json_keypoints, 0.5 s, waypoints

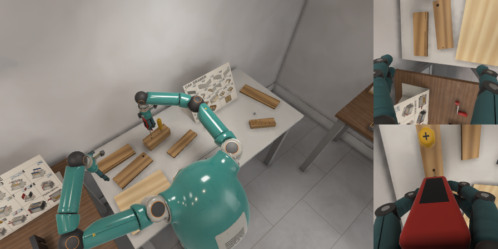R 565 -29 232, -1 -1 -100, -100 -9 1, 35, tips 0 -27 144, 12 25 146, -12 26 146. L 421 332 336, 28 -23 -93, -96 -2 -28, 126, tips 0 80 143, 12 -79 144, -12 -79 144. Base. Camera -287 307 1403, 48 -36 -80, -61 -79 -2
{"right": {"points": [566.4, -28.9, 351.7, 592.0, -27.1, 231.4, 537.4, -31.9, 232.1], "thumb": [0.0, -26.7, 144.4], "index": [11.5, 24.8, 145.6], "middle": [-11.5, 25.6, 146.1]}, "left": {"points": [387.4, 359.0, 448.0, 350.5, 330.3, 315.5, 490.7, 332.9, 356.5], "thumb": [0.0, 79.8, 142.8], "index": [11.5, -79.2, 144.2], "middle": [-11.5, -79.2, 144.1]}, "base": [0.0, 0.0, 0.000]}

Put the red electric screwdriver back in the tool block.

{"right": {"points": [566.8, -28.1, 349.7, 585.9, -25.5, 229.6, 546.0, -30.3, 229.9], "thumb": [0.0, 16.3, 121.3], "index": [11.5, -11.2, 127.8], "middle": [-11.5, -9.6, 130.8]}, "left": {"points": [388.3, 359.0, 448.9, 350.5, 330.5, 316.7, 491.0, 333.1, 356.7], "thumb": [0.0, 80.5, 143.2], "index": [11.5, -79.1, 144.2], "middle": [-11.5, -79.0, 144.4]}, "base": [-0.1, -0.2, 0.000]}
